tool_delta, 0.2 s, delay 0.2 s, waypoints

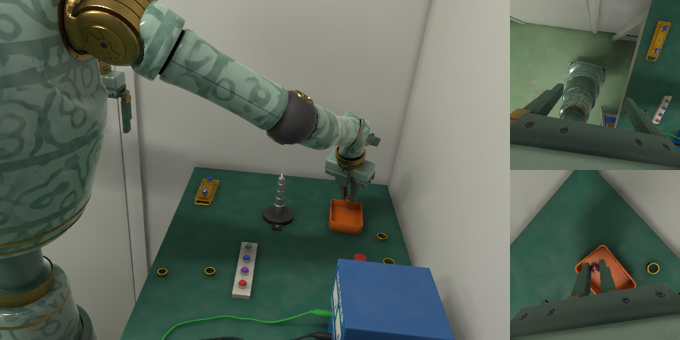R 274 615 1011, 16 95 25, 80 2 -59, 16. L -323 436 979, 0 100 0, 98 0 -20, 110. Base. Camera 673, 3 48 88, 100 -6 0

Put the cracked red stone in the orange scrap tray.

R497501502500500500484 L500500500 B500500500
